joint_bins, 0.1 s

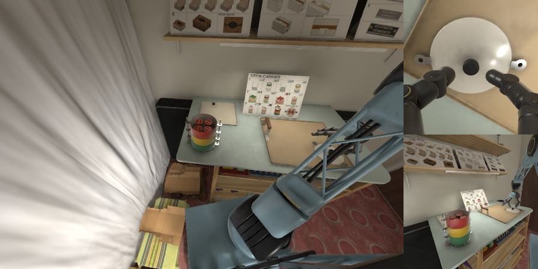R joints 67 33 0 92 0 54 -85, 335 -657 70, 0 0 -100, 95 31 0, 43, tips 0 -34 176, 30 124 157, 0 32 178, -30 125 157. Torso joints 472. Base. Camera 18 189 697, 66 -12 -74, -18 -98 0

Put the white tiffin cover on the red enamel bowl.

128 129 128 129 128 126 128 73 128 128 128 128 128 128 128 128 128 128 128 128 128 128 128 128
